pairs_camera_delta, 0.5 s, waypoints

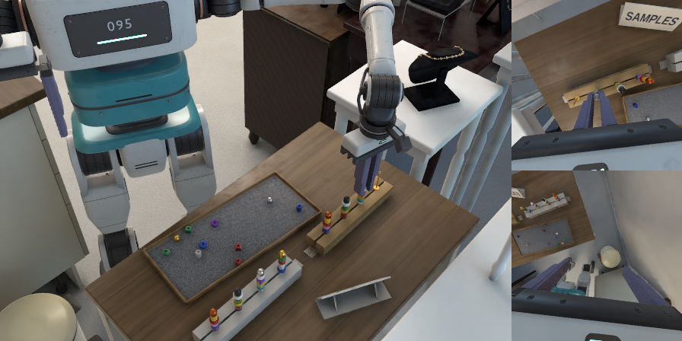R -378 -55 866, 0 70 72, -95 22 -21, 128. L 236 35 1199, 0 70 71, -84 39 -38, 14. Camera 966, 0 -70 -72

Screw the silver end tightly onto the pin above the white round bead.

R: rotation rx=+0.0 ry=+0.0 rz=+0.0 | L: position x=+0 y=-5 z=-5 grip=+15
